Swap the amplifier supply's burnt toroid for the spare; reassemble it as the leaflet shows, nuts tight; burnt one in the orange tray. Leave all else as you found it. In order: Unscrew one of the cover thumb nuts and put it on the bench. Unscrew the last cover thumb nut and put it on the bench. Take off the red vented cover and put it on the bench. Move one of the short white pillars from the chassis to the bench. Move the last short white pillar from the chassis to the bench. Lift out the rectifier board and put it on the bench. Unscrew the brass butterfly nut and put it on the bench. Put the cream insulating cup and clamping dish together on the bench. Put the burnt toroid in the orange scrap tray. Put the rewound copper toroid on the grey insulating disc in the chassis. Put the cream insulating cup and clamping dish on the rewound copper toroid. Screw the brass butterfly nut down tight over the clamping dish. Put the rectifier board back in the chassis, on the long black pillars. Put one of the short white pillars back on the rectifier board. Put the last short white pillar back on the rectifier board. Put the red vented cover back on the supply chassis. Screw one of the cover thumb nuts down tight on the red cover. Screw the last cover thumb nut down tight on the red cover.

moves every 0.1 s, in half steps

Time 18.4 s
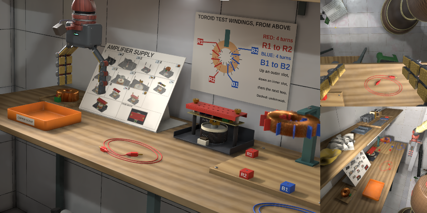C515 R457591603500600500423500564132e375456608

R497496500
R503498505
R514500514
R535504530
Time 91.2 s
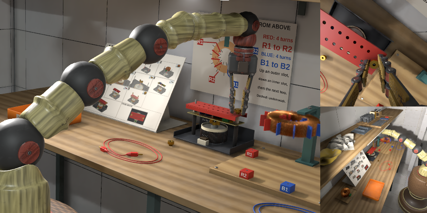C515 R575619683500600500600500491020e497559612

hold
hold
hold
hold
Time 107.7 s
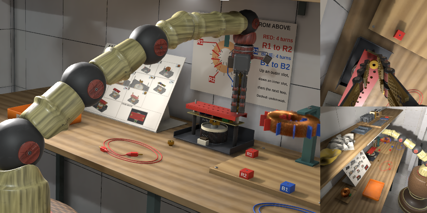C515 R575617684500600500490500400019e497559613

R494498498502412501500
R494498498502444501500
R494498498500474500500
R494498498500490500500
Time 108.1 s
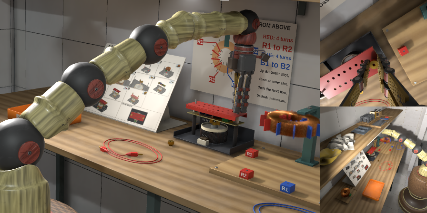C515 R575617683500600500534500406019e497559612

hold
hold
R494490498
R494482498
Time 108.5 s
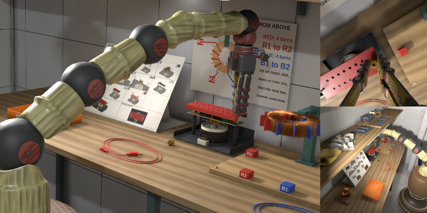C515 R575617684500600500536500407019e497559612

R494468498
R494460498
R497464495
R498478493500504500500
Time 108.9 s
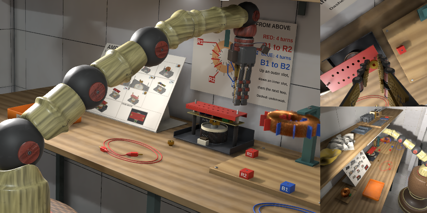C515 R574611684500600500536500407019e498561613

R502490488500514500500
R505500478500528500500
R514508460500554500500
R519512444500578500500
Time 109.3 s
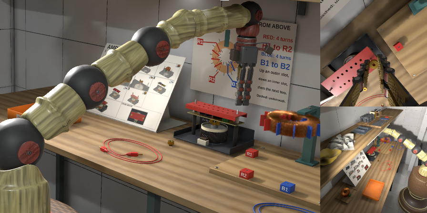C515 R577611680500600500516500401019e499559611

R514524432500594500500
R502538427500600500500
R477550430498606499500
R455558438498610499500
